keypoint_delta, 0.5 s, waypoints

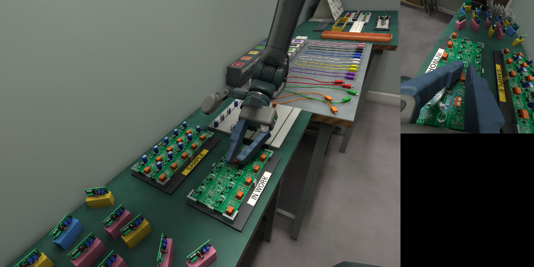R 46 385 411, -47 54 -70, -83 2 56, 9. Base. Camera 424, -5 59 81, 100 9 0

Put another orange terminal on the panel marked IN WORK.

R500501500512500492487501509 B500500500
